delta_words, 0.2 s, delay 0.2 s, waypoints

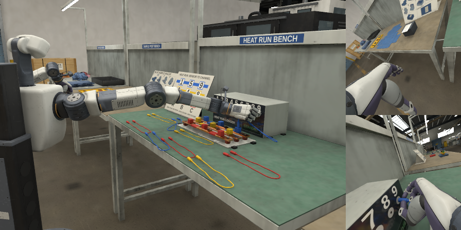R 422 321 1315, 82 48 31, 48 -28 -83, 0, tips 16 36 106, 18 57 109, 7 45 63, -10 43 56, -22 41 51. L -680 307 1722, 0 100 0, -16 0 -99, 96, tips 15 12 123, 21 -106 124, 4 -106 125, -13 -107 122, -28 -104 102. Base. Camera 1252, 0 23 97, 100 0 0

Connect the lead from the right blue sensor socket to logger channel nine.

R right 2 up 2 away 4 tipaway 5 tipleft 3 close 1t505525483i506476481m500500500r500499502l501500501 L right 1 down 1 away 1 tipaway 0 B500500500
